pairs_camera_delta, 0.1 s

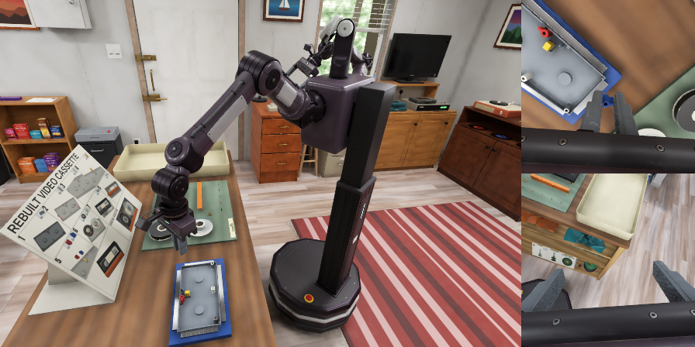R 150 -429 1259, -72 67 19, -49 -68 55, 110. L -222 205 731, -4 86 50, -76 -35 54, 14. Base. Camera 642, 4 -86 -50

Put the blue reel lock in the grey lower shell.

R: position x=+1 y=+3 z=+0 rotation rx=+0.3 ry=+0.0 rz=-0.3 | L: position x=+7 y=+21 z=-31 rotation rx=-1.0 ry=+13.1 rz=+7.9 grip=-14 | base forward=+0 left=+0 turn_left=+0.0
